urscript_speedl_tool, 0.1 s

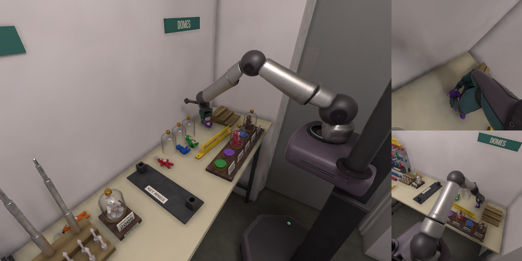R 47 610 1076, -1 100 0, 23 0 97, 9, tips 15 30 124, 16 65 125, 6 43 73, -10 40 64, -22 39 58. Base. Camera 1499, 0 54 84, 100 0 0

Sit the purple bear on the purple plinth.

speedl(in_tool([-0.094, 0.003, -0.075, 0.00, 0.00, 0.00]), a=5)
rq_move(235)
set_thumb([0.000, 0.000, 0.000])
set_index([0.000, 0.000, 0.000])
set_middle([0.000, 0.000, 0.000])
set_ring([0.000, 0.000, 0.000])
set_little([0.000, 0.000, 0.000])
set_base([0.000, 0.000, 0.00])
